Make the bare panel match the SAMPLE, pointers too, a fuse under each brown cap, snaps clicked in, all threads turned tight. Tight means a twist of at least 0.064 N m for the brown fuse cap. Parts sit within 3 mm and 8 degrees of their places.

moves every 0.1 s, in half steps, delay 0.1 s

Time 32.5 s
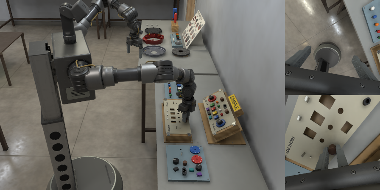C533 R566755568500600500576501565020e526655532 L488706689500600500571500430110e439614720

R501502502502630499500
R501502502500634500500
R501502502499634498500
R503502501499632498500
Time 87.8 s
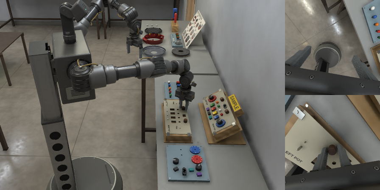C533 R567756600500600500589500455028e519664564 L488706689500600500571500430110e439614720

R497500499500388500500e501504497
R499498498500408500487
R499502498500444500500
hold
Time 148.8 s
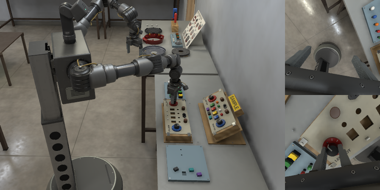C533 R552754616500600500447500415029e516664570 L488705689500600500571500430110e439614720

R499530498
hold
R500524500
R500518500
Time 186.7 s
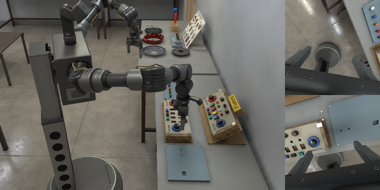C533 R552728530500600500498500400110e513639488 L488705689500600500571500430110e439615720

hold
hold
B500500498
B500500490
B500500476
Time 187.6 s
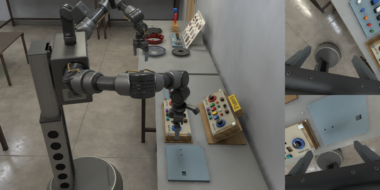C533 R544728509500600500485500401110e501639475 L501706676500600500562500421110e453615714

B500500426
L500500500 B500500426
B500500427
B500500432
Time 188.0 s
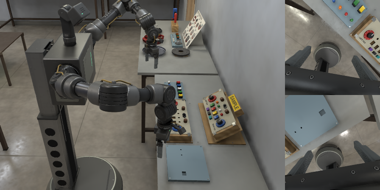C533 R524728479500600500464500407110e475639455 L518706651500600500543500410110e479615699

B500500439
B500500451
L500500504 B500500462
R501498504 B500500476
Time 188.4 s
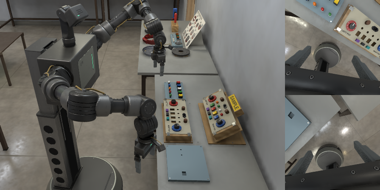C533 R503728458500600500448500414110e450639442 L528705628500600500527500404110e498615681

L500500504 B500500489
R504498505 L500500504
L500500504
R501500502
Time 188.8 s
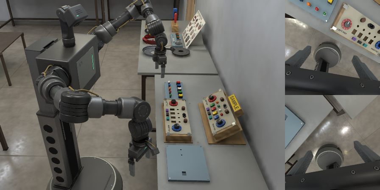C533 R500728455500600500446500416110e444639440 L529705625500600500524500403110e502615677

hold
hold
hold
hold
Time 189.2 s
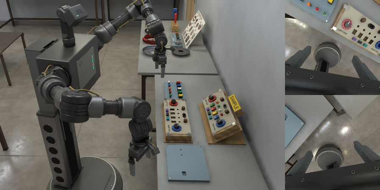C533 R500728455500600500446500416110e444639440 L529705625500600500524500403110e502615677

hold
L506500511500502500500
L515500522500502500460
L529500543500506500460
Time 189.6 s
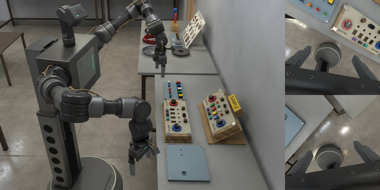C533 R500728455500600500446500416110e444639440 L529706626500600500523500403110e502615678

L544500562500508500460
L560506589500512500460
L573514605500514500460
L582532617500516500460
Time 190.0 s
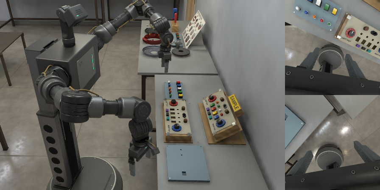C533 R500728455500600500446500416110e444639440 L539706639500600500517500402061e501617684

L585548620500516500473
L585570620502516499500e520572527
L582582619501516497500e530588519
L574592607502514499500e531588508
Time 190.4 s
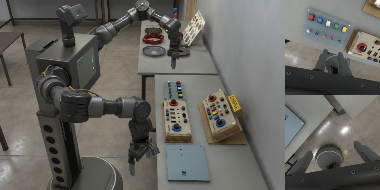C533 R500728455500600500446500416110e444639440 L556716663499600500506500400027e503627690

L565594595502514499500e532586495
L549592569501510497500e531586491
L534592545501506497500e521582494
L517592523e517574494
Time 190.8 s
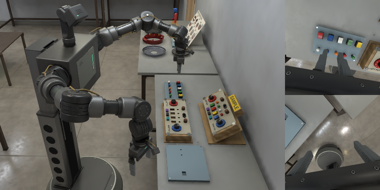C533 R500728455500600500446500416110e444639440 L567734680499600500498500400027e509644689

L508592510e512570493
L503582501e509558495
L500572500
L499550498
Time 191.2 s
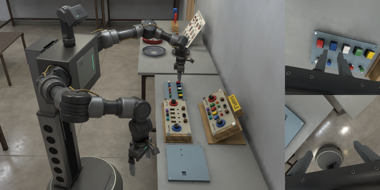C533 R500728455500600500446500416110e444639440 L569752682500600500498500400027e512658688

L499534498
L499514498
L500504500500502500500
hold
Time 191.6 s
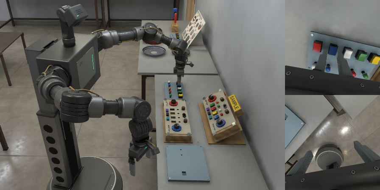C533 R500728455500600500446500416110e444639440 L569758682500600500498500400027e513663687

hold
hold
L500504500
L500510500500498500500
L499518498
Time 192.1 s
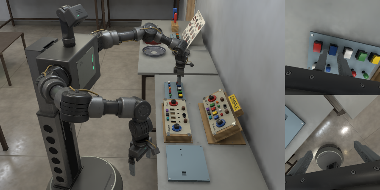C533 R500728455500600500446500416110e444639440 L569758682500600500497500400027e513663687

L499522498
L502520499
L500514500
hold
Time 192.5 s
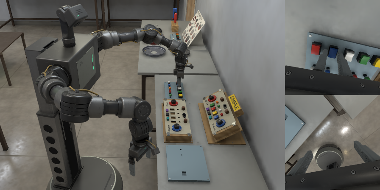C533 R500728455500600500446500416110e444639440 L569762681500600500498500400027e513666686

L500502500
hold
L500500500500500500473
hold
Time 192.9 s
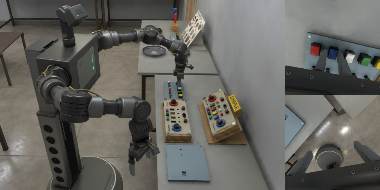C533 R500728455500600500446500416110e444639440 L569763681500600500498500400027e513666685

hold
hold
hold
hold
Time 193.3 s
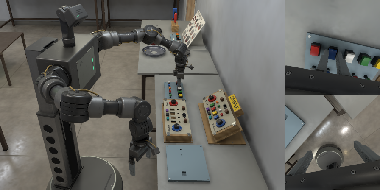C533 R500728455500600500446500416110e444639440 L569763681500600500498500400021e513666685

L500490500
L498478501500500500500
L500450500
L498430494
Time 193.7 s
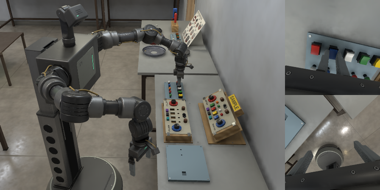C533 R500728455500600500446500416110e444639440 L569761681500600500498500400018e513665686

L496420478
L491428459
L488450432
L484472410
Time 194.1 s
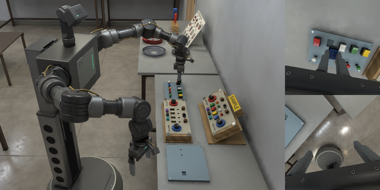C533 R500728455500600500446500416110e444639440 L568747678501600500498500400018e511656688

L480488382
L476496366
L475500358
L474500356e526494433
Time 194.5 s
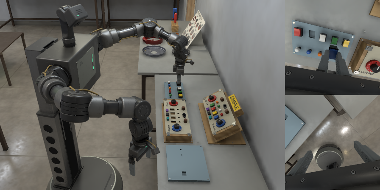C533 R500728456500600500446500416110e444639440 L564743656500600500498500400018e514653683

L474500354
L474500354
L474500356e523490402
L473500358e519486395
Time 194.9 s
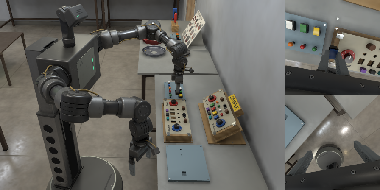C533 R500728455500600500446500416110e444639440 L559743628500600500498500400018e519653668

L473498358
L473500357
L476500360
L475500364
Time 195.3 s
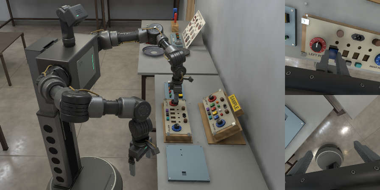C533 R500728455500600500446500416110e444639440 L554743600500600500498500400018e522652647

L479500380
L482506398
L486518428
L491530452
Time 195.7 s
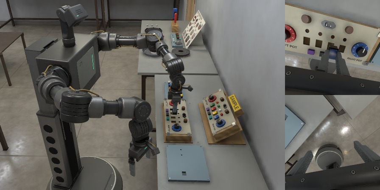C533 R500728455500600500446500416110e444639440 L549743575500600500498500400018e520654625

L496532478
L499526492
L500514500
hold
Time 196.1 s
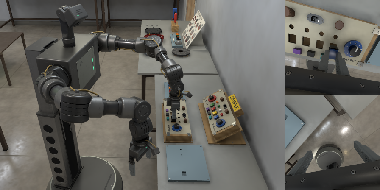C533 R500728455500600500446500416110e444639440 L548749569500600500498500400018e519659618

hold
L501500502
hold
L501502502
L500504500
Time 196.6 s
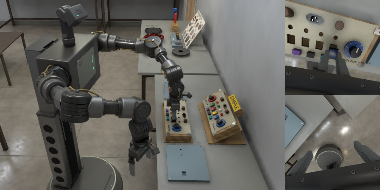C533 R500728455500600500446500416110e444639440 L548750569500600500498500400018e519659618

L500508500
L500508500
L500508500
L500508500
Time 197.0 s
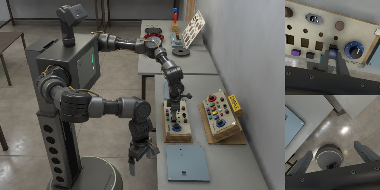C533 R500728455500600500446500416110e444639440 L548751569500600500498500400018e519660618

L500510500
L500512500
L501512502
L501512502
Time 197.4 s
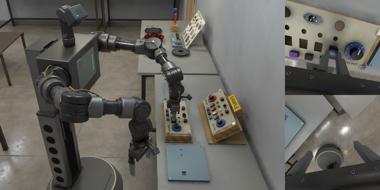C533 R500728455500600500446500416110e444639440 L548753569500600500498500400018e519662617

L500512500
L500512500
L500512500
L501510502
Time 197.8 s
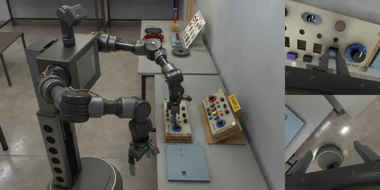C533 R500728455500600500446500416110e444639440 L548755569500600500498500400018e518663617

hold
hold
L500510500
L500520500
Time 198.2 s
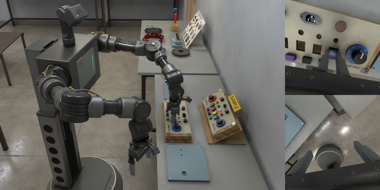C533 R500728455500600500446500416110e444639440 L548757569500600500498500400018e518664617

L500526500
L500532500
L501534502
hold
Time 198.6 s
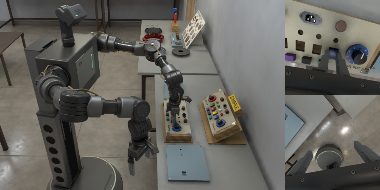C533 R499728456500600500446500416110e444639440 L548757569500600499498500400018e518665616

L501528502
L501520502
L500510500
L500500500
